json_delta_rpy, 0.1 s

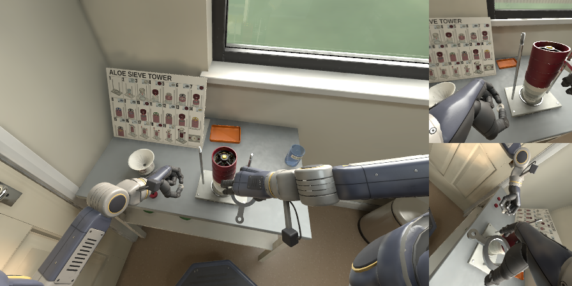R 330 -115 153, 28 -8 -96, 31 95 2, 96, tips 15 -9 124, 24 103 125, 7 103 125, -10 40 66, -21 39 59. L 394 76 97, -8 -57 -82, -99 14 0, 5, tips 19 -32 107, 18 -59 108, 7 -44 68, -10 -41 60, -21 -41 54. Base. Head -5 52. Camera 107 -7 683, 62 -5 -78, -9 -100 0

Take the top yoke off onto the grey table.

{"right": {"position": {"x": 0.0, "y": 0.4, "z": 0.0}}, "left": {"position": {"x": -4.7, "y": 4.5, "z": -20.7}, "rotation": {"roll": 0.0, "pitch": 0.0, "yaw": 1.0}, "grip": 0.02}}
